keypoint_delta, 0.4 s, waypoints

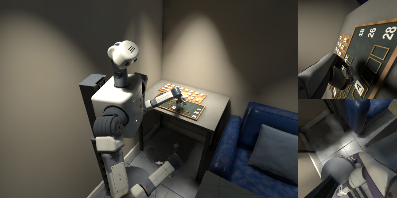R 75 949 653, -65 62 43, 71 70 8, 96, tips 15 -12 123, 21 106 124, 4 106 125, -13 107 122, -28 104 102. L 254 847 1226, -22 91 34, -81 2 -58, 18, tips 15 -24 124, 15 -70 125, 6 -45 63, -10 -43 56, -22 -41 51. Base. Camera 1672, -1 54 84, 100 2 0

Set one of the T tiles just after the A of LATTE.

R500500500500500500500500500 L508514469494500485460500477t501487497i502513497m500500500r500500500l501500500 B500500500
